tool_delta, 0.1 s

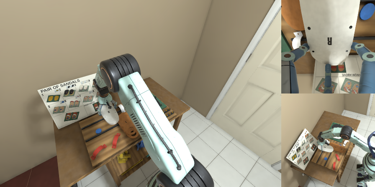R -253 637 586, -9 98 15, -100 -9 -5, 95, tips 0 -62 147, 61 37 146, -29 17 147. Base. Camera 737, 0 65 76, 100 0 0

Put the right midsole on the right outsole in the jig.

R500499500500500500485t500504500i495494502m500500500 B500500500
